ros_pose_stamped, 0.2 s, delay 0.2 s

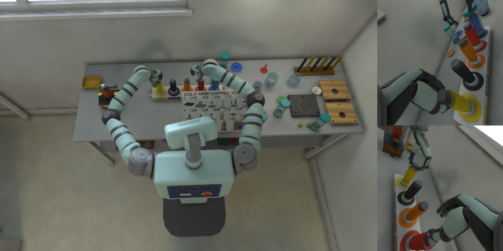R 637 -41 213, 0 0 -100, 81 58 0, 40, tips 12 13 105, 17 66 105, 4 66 106. L 649 190 169, 0 0 -100, -83 56 0, 26, tips 12 -20 104, 18 -57 105, 4 -59 106. Base. Camera -201 21 1419, 40 -1 -92, -3 -100 -1
right_pose: {position: {x: 0.6367, y: -0.0414, z: 0.2133}, orientation: {x: 0.456, y: 0.890, z: -0.002, w: 0.000}}
right_gripper: {position: 0.0400}
right_thumb: {thumb_x: 0.0123, thumb_y: 0.0132, thumb_z: 0.1046}
right_index: {index_x: 0.0175, index_y: 0.0658, index_z: 0.1055}
right_middle: {middle_x: 0.0037, middle_y: 0.0658, middle_z: 0.1056}
left_pose: {position: {x: 0.6495, y: 0.1896, z: 0.1686}, orientation: {x: -0.471, y: 0.882, z: 0.000, w: 0.001}}
left_gripper: {position: 0.0256}
left_thumb: {thumb_x: 0.0122, thumb_y: -0.0199, thumb_z: 0.1045}
left_index: {index_x: 0.0179, index_y: -0.0573, index_z: 0.1048}
left_middle: {middle_x: 0.0042, middle_y: -0.0588, middle_z: 0.1058}
base: {forward: 0.0000, left: 0.0000, turn_left: 0.000}

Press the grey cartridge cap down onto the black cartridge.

right_pose: {position: {x: 0.6365, y: -0.0415, z: 0.2133}, orientation: {x: 0.456, y: 0.890, z: -0.002, w: 0.000}}
right_gripper: {position: 0.0397}
right_thumb: {thumb_x: 0.0123, thumb_y: 0.0133, thumb_z: 0.1046}
right_index: {index_x: 0.0174, index_y: 0.0659, index_z: 0.1055}
right_middle: {middle_x: 0.0037, middle_y: 0.0659, middle_z: 0.1056}
left_pose: {position: {x: 0.6509, y: 0.1910, z: 0.1834}, orientation: {x: -0.471, y: 0.882, z: 0.000, w: 0.001}}
left_gripper: {position: 0.0238}
left_thumb: {thumb_x: 0.0131, thumb_y: -0.0193, thumb_z: 0.1046}
left_index: {index_x: 0.0179, index_y: -0.0562, index_z: 0.1059}
left_middle: {middle_x: 0.0032, middle_y: -0.0555, middle_z: 0.1058}
base: {forward: -0.0001, left: 0.0001, turn_left: 0.000}
